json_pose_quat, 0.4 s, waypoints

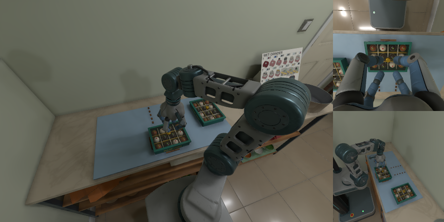R 391 5 183, 2 2 -100, 69 72 2, 42, tips 0 -31 157, 30 0 158, 0 31 158, -30 0 157. Base. Camera 16 140 705, 66 -20 -73, -29 -96 0
{"arm": {"position": [0.391, 0.005, 0.183], "rotation": [0.004, 0.371, 0.929, 0.012], "gripper": 0.042, "thumb": [0.000, -0.031, 0.157], "index": [0.030, 0.000, 0.158], "middle": [0.000, 0.031, 0.158], "ring": [-0.030, 0.000, 0.157]}, "base": [0.000, 0.000, 0.000]}

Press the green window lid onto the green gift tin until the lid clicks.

{"arm": {"position": [0.363, 0.004, 0.184], "rotation": [0.001, 0.371, 0.929, 0.010], "gripper": 0.043, "index": [0.031, 0.000, 0.158], "middle": [0.000, 0.032, 0.157]}}
